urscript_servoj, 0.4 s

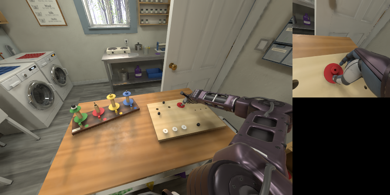R joints 100 91 -123 88 51 -38 93, 433 -571 50, 31 15 -94, 44 -90 0, 20, tips 13 17 105, 13 62 105, 5 37 62, -8 34 55, -18 33 50. Torso joints 638. Base. Head -32 39. Camera 122 -49 550, 65 -41 -63, -53 -85 0
servoj([1.7413, 1.5965, -2.1456, 1.5398, 0.8933, -0.6678, 1.6201])
rq_move(193)
set_thumb([0.013, 0.017, 0.105])
set_index([0.013, 0.062, 0.105])
set_middle([0.005, 0.037, 0.062])
set_ring([-0.008, 0.034, 0.055])
set_little([-0.018, 0.033, 0.050])
set_torso([0.638])
set_base([0.000, 0.000, 0.0000])
set_head([-0.5619, 0.6866])

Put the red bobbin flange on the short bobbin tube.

servoj([1.7040, 1.5505, -2.1701, 1.5105, 0.8616, -0.6265, 1.6947])
rq_move(234)
set_thumb([0.012, 0.026, 0.105])
set_index([0.013, 0.052, 0.106])
set_base([0.000, 0.000, -0.0001])
set_head([-0.5605, 0.6866])
